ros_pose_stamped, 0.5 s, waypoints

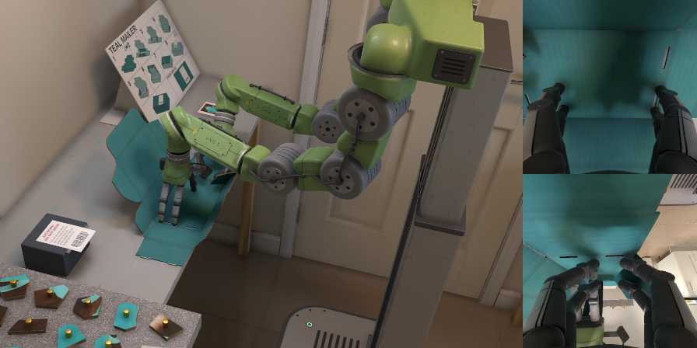R 489 -74 33, -1 70 -71, -100 -1 0, 28, tips 18 -22 147, 18 22 147, -18 20 146, -18 -22 147. L 541 50 15, 1 0 -100, 0 100 0, 126, tips 18 73 147, 18 -73 147, -18 -73 147, -18 74 147. Base. Camera 62 1290 1135, 16 -78 -61, -96 -26 7
right_pose: {position: {x: 0.4894, y: -0.0742, z: 0.0329}, orientation: {x: -0.657, y: 0.650, z: 0.272, w: 0.267}}
right_gripper: {position: 0.0283}
right_thumb: {thumb_x: 0.0182, thumb_y: -0.0220, thumb_z: 0.1466}
right_index: {index_x: 0.0184, index_y: 0.0223, index_z: 0.1468}
right_middle: {middle_x: -0.0184, middle_y: 0.0200, middle_z: 0.1462}
right_ring: {ring_x: -0.0184, ring_y: -0.0221, ring_z: 0.1469}
left_pose: {position: {x: 0.5411, y: 0.0503, z: 0.0151}, orientation: {x: -0.001, y: 1.000, z: -0.001, w: 0.003}}
left_gripper: {position: 0.1261}
left_thumb: {thumb_x: 0.0184, thumb_y: 0.0732, thumb_z: 0.1470}
left_index: {index_x: 0.0184, index_y: -0.0734, index_z: 0.1471}
left_middle: {middle_x: -0.0184, middle_y: -0.0726, middle_z: 0.1473}
left_ring: {ring_x: -0.0184, ring_y: 0.0737, ring_z: 0.1469}
base: {forward: 0.0000, left: 0.0000, turn_left: 0.000}

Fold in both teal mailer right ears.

right_pose: {position: {x: 0.5000, y: -0.1346, z: 0.0354}, orientation: {x: -0.662, y: 0.657, z: 0.258, w: 0.252}}
right_gripper: {position: 0.0281}
right_thumb: {thumb_x: 0.0182, thumb_y: -0.0220, thumb_z: 0.1472}
right_index: {index_x: 0.0184, index_y: 0.0216, index_z: 0.1469}
right_middle: {middle_x: -0.0184, middle_y: 0.0220, middle_z: 0.1469}
right_ring: {ring_x: -0.0184, ring_y: -0.0224, ring_z: 0.1470}
left_pose: {position: {x: 0.5384, y: 0.0507, z: 0.0063}, orientation: {x: 0.005, y: 1.000, z: 0.001, w: 0.002}}
left_gripper: {position: 0.1158}
left_thumb: {thumb_x: 0.0184, thumb_y: 0.0702, thumb_z: 0.1480}
left_index: {index_x: 0.0184, index_y: -0.0675, index_z: 0.1481}
left_middle: {middle_x: -0.0184, middle_y: -0.0726, middle_z: 0.1479}
left_ring: {ring_x: -0.0184, ring_y: 0.0718, ring_z: 0.1470}
base: {forward: -0.0001, left: -0.0001, turn_left: 0.000}
